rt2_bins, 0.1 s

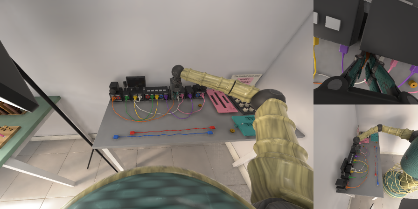R 799 -178 63, 4 0 -100, 1 -100 0, 11. Base. Camera 132 -5 646, 71 -3 -71, -5 -100 0

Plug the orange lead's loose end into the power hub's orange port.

0 128 128 128 128 128 128 254 128 128 128
